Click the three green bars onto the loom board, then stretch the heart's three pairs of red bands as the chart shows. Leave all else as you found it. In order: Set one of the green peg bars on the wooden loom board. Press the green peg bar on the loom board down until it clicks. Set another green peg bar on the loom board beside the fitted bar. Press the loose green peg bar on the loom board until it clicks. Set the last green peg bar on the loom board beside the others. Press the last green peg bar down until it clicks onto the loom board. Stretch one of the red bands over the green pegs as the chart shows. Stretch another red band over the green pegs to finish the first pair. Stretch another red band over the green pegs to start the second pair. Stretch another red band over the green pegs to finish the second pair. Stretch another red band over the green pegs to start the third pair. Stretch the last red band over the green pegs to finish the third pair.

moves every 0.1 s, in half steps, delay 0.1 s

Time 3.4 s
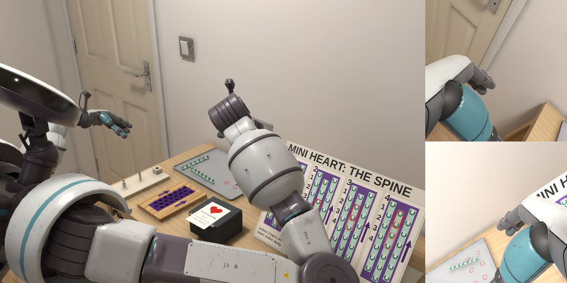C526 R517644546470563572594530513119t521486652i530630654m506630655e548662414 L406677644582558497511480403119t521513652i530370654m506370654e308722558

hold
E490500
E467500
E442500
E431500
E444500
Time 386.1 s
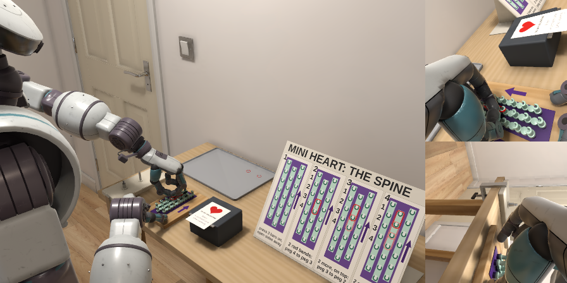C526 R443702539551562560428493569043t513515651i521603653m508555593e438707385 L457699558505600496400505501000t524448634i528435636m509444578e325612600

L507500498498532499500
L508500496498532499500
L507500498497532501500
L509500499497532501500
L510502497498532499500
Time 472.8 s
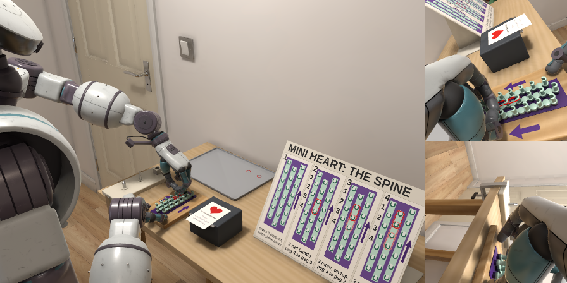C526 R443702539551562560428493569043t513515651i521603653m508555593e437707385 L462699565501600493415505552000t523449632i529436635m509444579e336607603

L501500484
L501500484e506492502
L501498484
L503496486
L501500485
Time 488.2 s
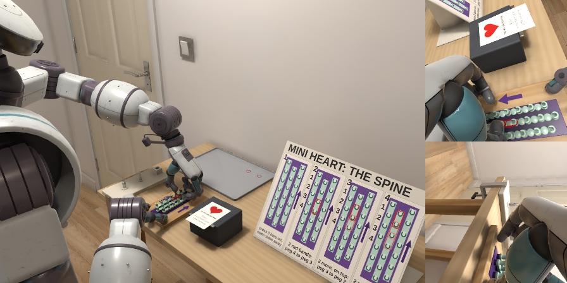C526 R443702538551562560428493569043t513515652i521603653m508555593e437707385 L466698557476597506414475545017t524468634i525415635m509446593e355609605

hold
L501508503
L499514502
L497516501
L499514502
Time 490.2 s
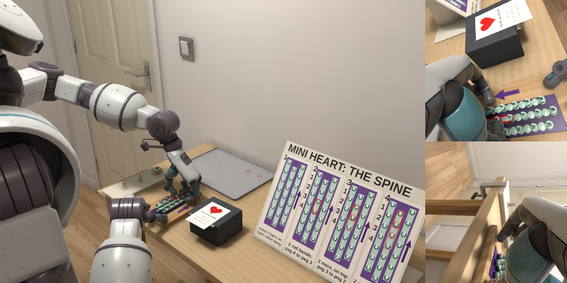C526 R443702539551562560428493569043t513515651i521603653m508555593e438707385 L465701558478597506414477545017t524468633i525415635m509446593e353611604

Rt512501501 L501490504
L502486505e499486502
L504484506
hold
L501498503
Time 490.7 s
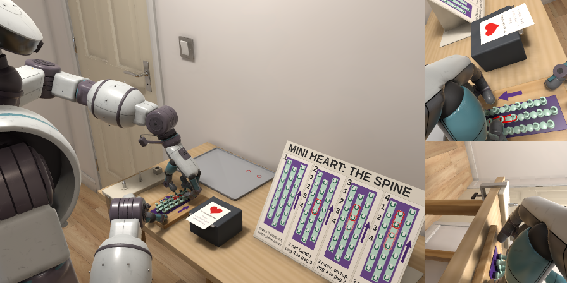C526 R443702539551562560428493569043t513515651i521603653m508555593e438707385 L465697558479598505413479545017t524468633i525415635m509446593e351609605

hold
hold
L524502523499496497500t500498500i500502500
L548502546498490495500t500495500i500505500
Rt512501502 L566502565496486494500t500491500i501509500
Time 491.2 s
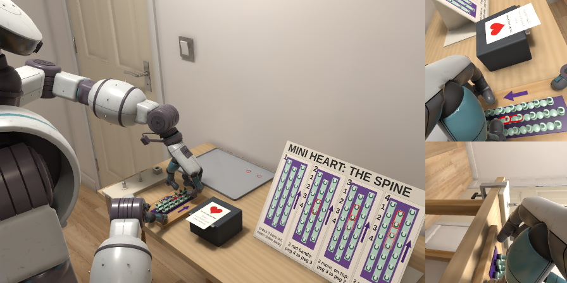C526 R443702539551562560428493569043t513515651i521603653m508555593e438707385 L468697561480598504412480543016t524467633i525416635m509446593e352609605

L576504575496486492500t500490500i501505500e538506500
Ri505496500 L579502578496484492500i501505500e542504500
L579502578496484492500t500505499i500502499m500500499e543508498
L580502580497484490500t501501497i501507497m500500497e546512497
L580504580497484490500t500504500i500502500m499500500e548514495
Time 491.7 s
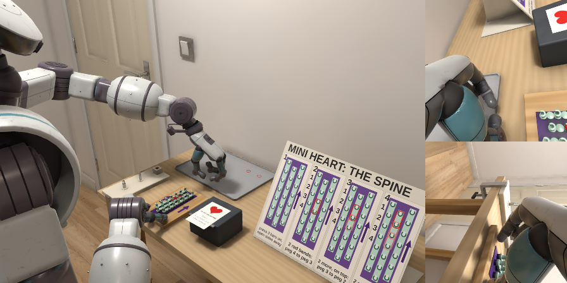C526 R443702539552562559428494569043t513516652i521603653m508555593e437707385 L489697580486599497406487531005t524460633i527425635m509446593e362611604

L581502579497482490500t500498501i500502501m500500501e553514493
L581502579497482490500t500497502e558516490
Rt511500501 L581502579498484493500t500496499i500503499m500500499e561516487
L579506578498484493500t501490496i502509496m500500496e564518486
Rt511500500 L579510578497482490500t500498500i500499500m500500501e565520482
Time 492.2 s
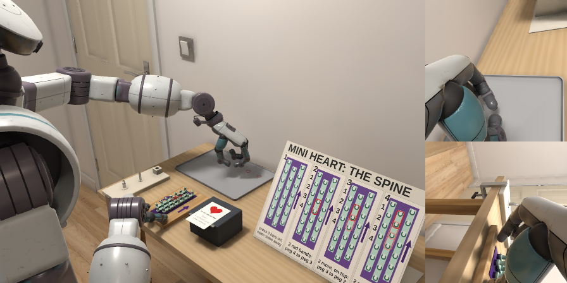C526 R443702539552562559428494569043t513516652i521603653m508555593e437707385 L511696601493599492401495516000t524457633i527429635m509446592e378615602

L572520573497482490500m500500502e564524480
Ri505495501 L552538552500488494500
Rt511500501 L527554526
L511540512
hold
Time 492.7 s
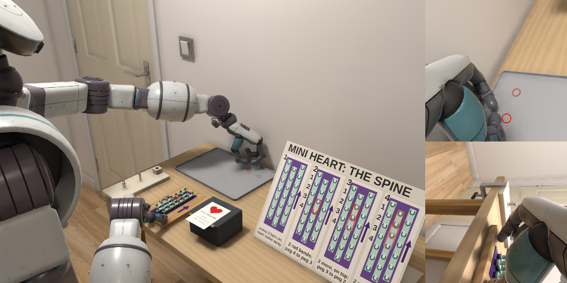C526 R443702539551562560428493569043t513515651i521603653m508555593e437707385 L525704614499599489400500506000t525456633i527427635m509446593e393622596

hold
hold
hold
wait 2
Ri504495501 L504506501
hold
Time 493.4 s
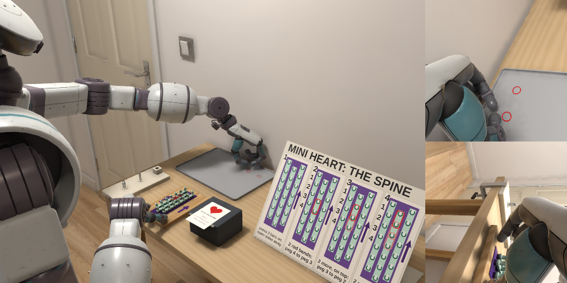C526 R443702539551562560428493569043t513515651i521603653m508555593e437707385 L525705614499599490400500506000t525456633i527427635m509446593e394623596

hold
hold
Ri505496501 L500510494499500497500
L501516485498500495500
L499518489499500496500
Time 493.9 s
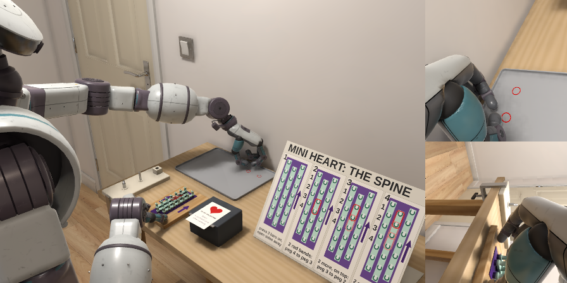C526 R443702539551562560428493569043t513515651i521603653m508555593e438707385 L525705613500599490400501506000t525456633i527427635m509446593e393623596

L501516498
L501514503
Rt511501501 L501514503
hold
hold
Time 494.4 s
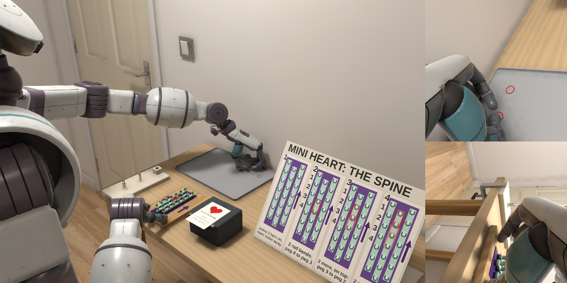C526 R443702538551562560428493569043t513515651i521603654m508555593e438707385 L525709611502599489400503506000t525456633i527427635m509446593e392626595

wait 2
Ri506496500 L501506503
Rt512501501
L501506503
Lt499501500
hold
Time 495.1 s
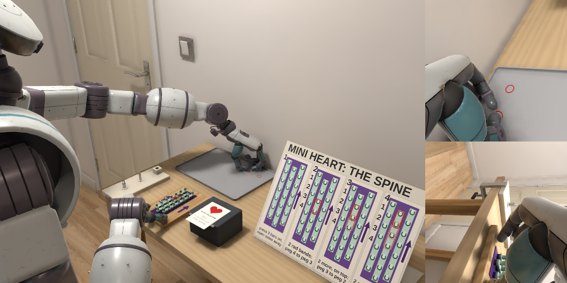C526 R443702539551562560428493569043t513515651i521603653m508555593e437707385 L525709611502599489400503506000t525456633i527427635m509446593e392626595

hold
L501506503
hold
L501506503t499501501
hold
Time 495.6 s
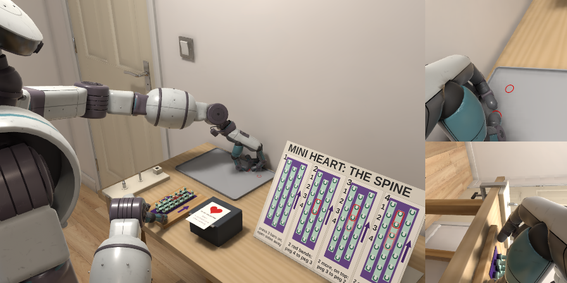C526 R443702539551562560428493569043t513515651i521603653m508555593e437707385 L525709611502599489400503506000t524456633i527427635m509446593e392626595

hold
hold
L501508503
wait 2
Lt500498501i500503501
Lt500496501i500504501
Ri505495501 Li500505500
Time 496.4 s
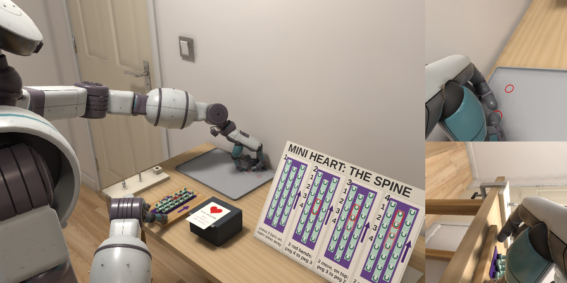C526 R443702539551562560428493569043t513515651i521603653m508555593e437707385 L525709611502599489400503506000t524455633i527428636m509446593e392626595

L503508503t500496500i501506500
Lt500501500i501506499
Li501505499
Lt500498499i500502499
L504506501t501490496i502507496m500500497
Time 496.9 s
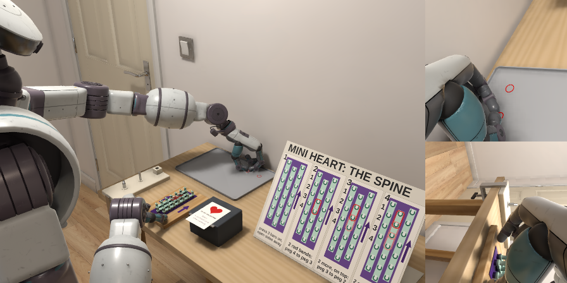C526 R443702538551562560428493569043t513515651i521603653m508555593e438707385 L525709611502599489400503506000t524455633i528436635m509446593e392626595

Lt502484492i503513491m500501496
L504506501t502482491i503515490
L504506501t502482491m500500496
Lm500500496
Lm500500496
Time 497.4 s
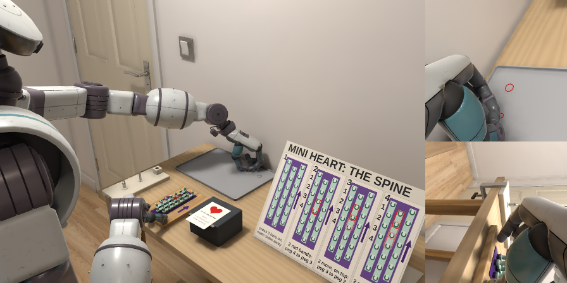C526 R443702539551562560428493569043t513515651i521603653m508555593e438707385 L525709611502599489400503506000t525452632i528438634m509446588e392626595

Li503515490m500500496
Lm500500496
L501500503t502485493i503512492m500500496
L503494503t501489495i502509495m500500496
L504484501t500492496i501507496m500499497
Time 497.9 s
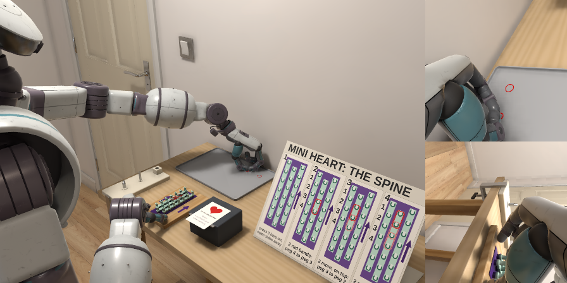C526 R443702539551562560428493569043t513515651i521603653m508555593e438707385 L525709611502599489400503506000t525451633i528437635m509446581e392626596

L502476501t500495498i501504498m500499498
L501476503t500497499i501502499m500498499
Lm500499502
Rt511501502 L503500503t500497499m500500504
Lm500501505
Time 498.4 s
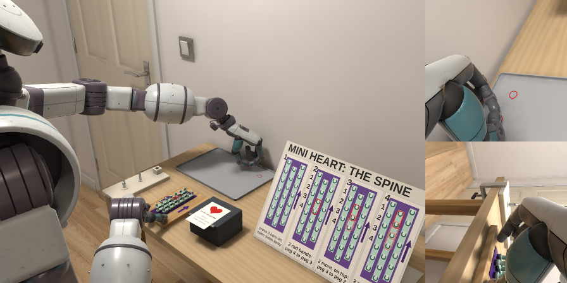C526 R443702538551562560428493569043t513515651i521603653m508555593e438707385 L525703611502599490400503506000t525452634i529437635m509444580e391623597

L501504503
L500504500
L484486490499490502500m500500501
L466462476499478502500
Rt511500500 L446458460500472500500m500500501
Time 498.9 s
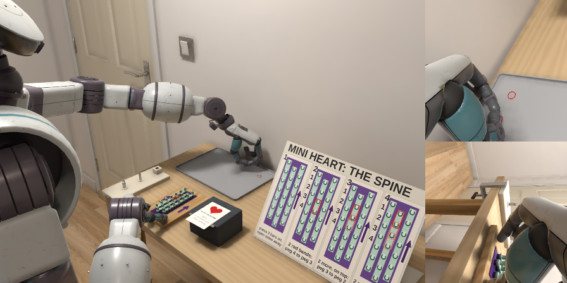C526 R443702538551562559428493569043t513516652i521603653m508555593e437707385 L523701610502599490400502501000t525452634i529437635m509445584e389622598

Rt511499500 L437472449500468500500e410478522
L430490444502466501500e413496512
L427500441501464503500e419500508
L422506439501464503500e425504504
L420510437501462503500e432512500
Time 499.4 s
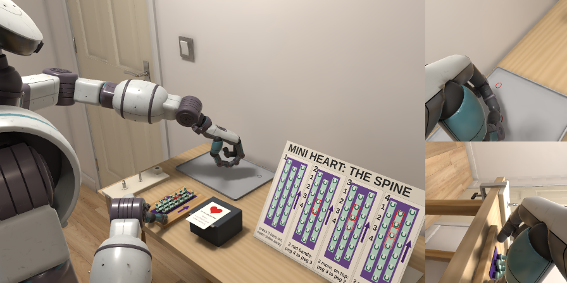C526 R443702539551562560428493569043t513515651i521603653m508555593e438707385 L504695595506600493405503469000t525452634i529437635m509445585e366616603

L422506439502462501500e442512497
L422508439501464503500
L422508439503464503500
Ri506496500 L425508440503464503500
L437508449503468503500e485512495
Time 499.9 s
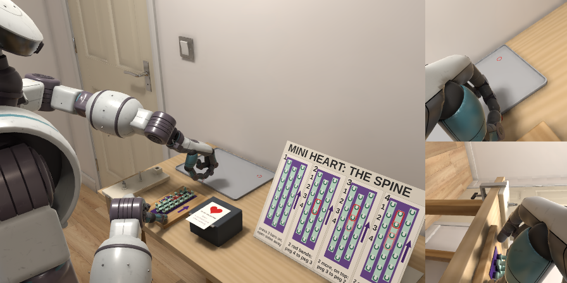C526 R443702539551562560428493569043t513515651i521603653m508555593e438707385 L482695577509600498421506439000t525452634i529436636m509445585e349620602

L452508462501476504500
L471508479501486504500
hold
hold
Rt511500502
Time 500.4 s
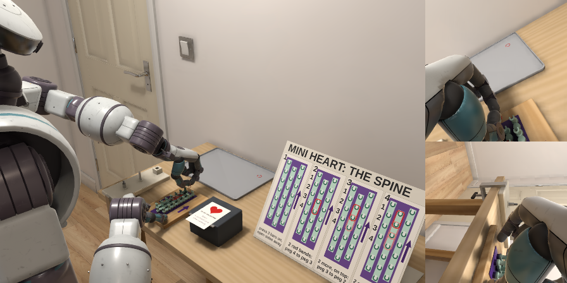C526 R443702539551562560428493569043t513515651i522603653m508555593e437707385 L472696570509600501432506427000t525452634i529436636m509445585e346622601

Ri505495501
L502508501499500502500
L501516496
L499518496499500502500
L499514496
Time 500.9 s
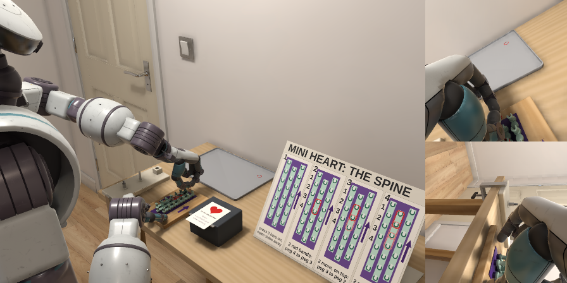C526 R443702539551562559428493569043t513515652i522603653m508555593e437707385 L472698569507600500431505427000t525452634i529436636m509445585e347623601

L498508495
L494506494
Rt510500500 L490504492
L491502490
L492502491
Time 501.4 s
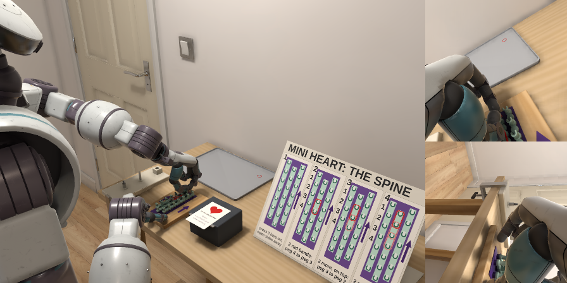C526 R443702539551562559428493569043t513515652i522603653m508555593e437707385 L470699567507600500431505427000t525452634i529436636m509445585e346624601

Rt510500501 L492504493
L493504496
L495504496
L496502499
hold
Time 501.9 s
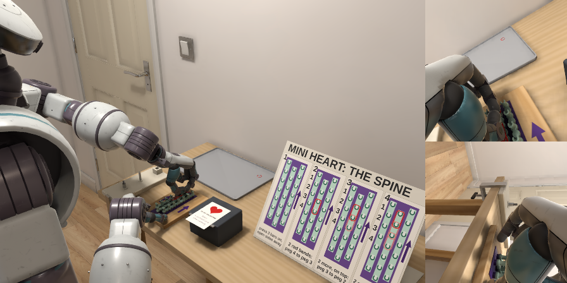C526 R443702539551562560428493569043t513515651i522603653m508555593e437707385 L468699565507600500431505427000t525452634i529436636m509445585e345624601

Ri504496501
hold
hold
Ri505496501
hold
L501502503
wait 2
L501502504
L502502507t500498499i500502499m500500501
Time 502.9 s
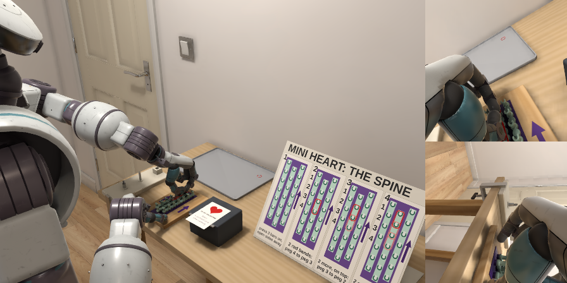C526 R443702538551562560428493569043t513515651i521603653m508555593e438707385 L468699565507600500431505427000t525452634i529436636m509445585e345624601

hold
L502504505m500500502
Lm500500502
Lm500500502
Lm500500502
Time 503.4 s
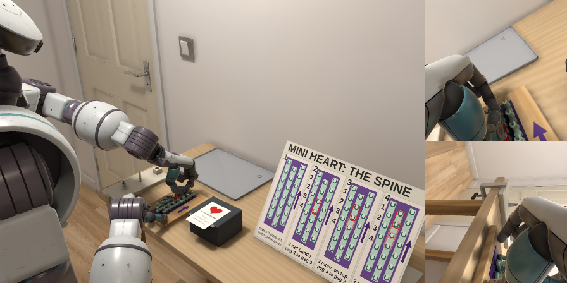C526 R443702538551562560428493569043t513515651i521603653m508555593e438707385 L468699565507600500431505427000t524452634i528436636m509445587e345624601

Li500501499
Ri506496500 Lt500499499
Rt511500501 Lm500500501
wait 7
L503502503
L505502504498500499500m500500501
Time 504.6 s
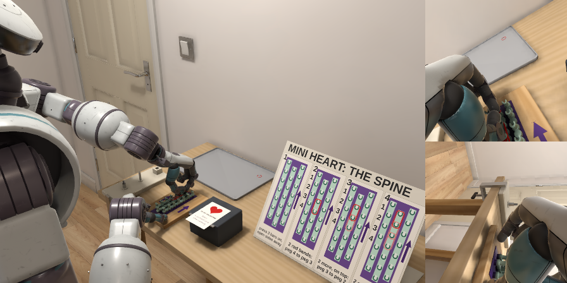C526 R443702539551562560428493569043t513515651i521603653m508555593e437707385 L468699566507600500431505427000t524452633i528436635m509446590e345624601

hold
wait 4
Ri506496502
hold
hold
L502502505490500509500t500497499i500503499m500500499
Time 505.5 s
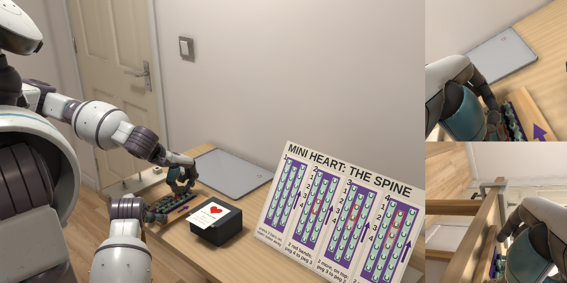C526 R443702538551562560428493569043t513515651i521603654m508555593e437707385 L468699566508600500431505427000t524452633i528436635m509446590e345624601

L504502508481500519500m500500497e518482508
Ri505496500 L506500506478500522500
L505500504479500518500m500500497
L500500500488502511500
L495502496m500500498
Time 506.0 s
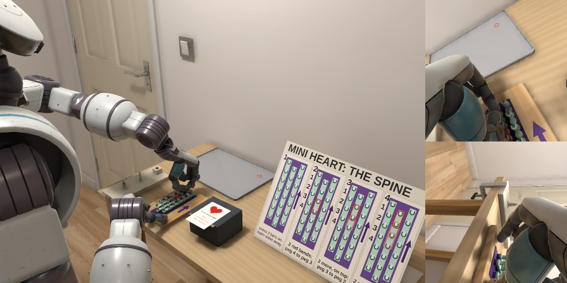C526 R443702538551562560428493569043t513515651i521603653m508555593e438707385 L468699566493599484432484428000t524452634i528437636m509445587e348621602

L494502494503500499500
L493502496506500494500
L491504495515500486500
L489506494521500482500
Ri505496500 L493504496513500486500
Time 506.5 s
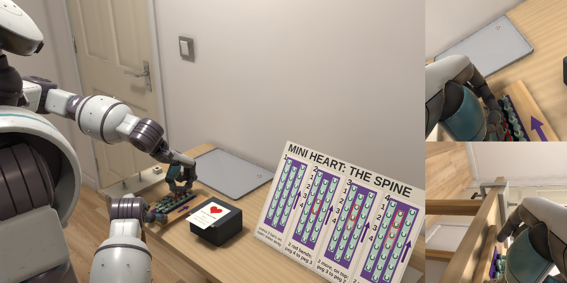C526 R443702538551562560428493569043t513515651i521603653m508555593e437707385 L466699564499600492431494428000t524452634i528437636m509445586e346622602

hold
hold
L501504503
hold
hold
L497502497505498498500t501495498i501504497
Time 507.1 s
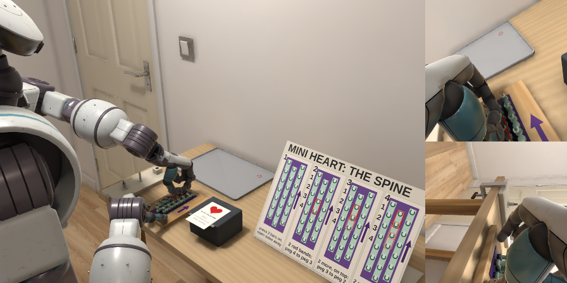C526 R443702539551562560428493569043t513515651i521603653m508555593e437707385 L466699564504600496431500428000t524452634i528437636m509445586e344623601

Ri505496501 L492502491509498492500t501492496i502507495m500500498
L491504490506500494500t501490495i502509494m500500496
L491504490t501491496i501508495
L492502491500504500500m500500496e497492501
L496502492500508500500m500499497
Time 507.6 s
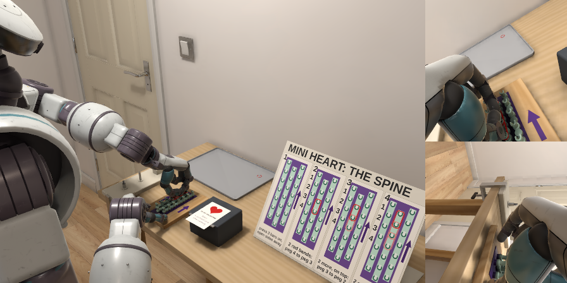C526 R443702539551562560428493569043t513515651i521603653m508555593e437707385 L464699561508600500431505427000t524451634i528436635m509445582e342624600

L501502492500508500500t501490495i502510494
L504502493499506502500t502488493i503512492
L508502496t502487492i503513491
L507502498t502485491i503515490
Lt503483490i504516489m500500499
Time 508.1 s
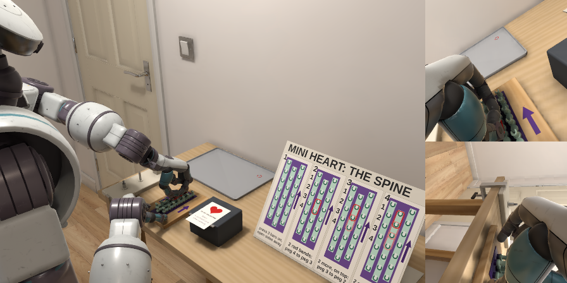C526 R443702539551562560428493569043t513515651i521603653m508555593e437707385 L464699559507600500428505431000t524451633i528436635m509444579e343623601

L499504502i504517489
L496504505
L496504507
Ri505495501 L495504509
L495504509
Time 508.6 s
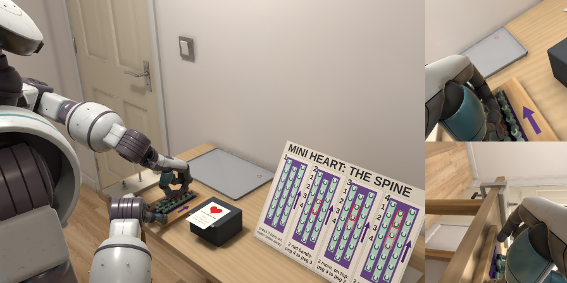C526 R443702539551562560428493569043t513515651i521603653m508555593e437707385 L463699560507600500428505431000t524451633i528436635m509444578e342623601

L494504511
L494502513
L495502513500502500500
L497504514
L499504515500502500500
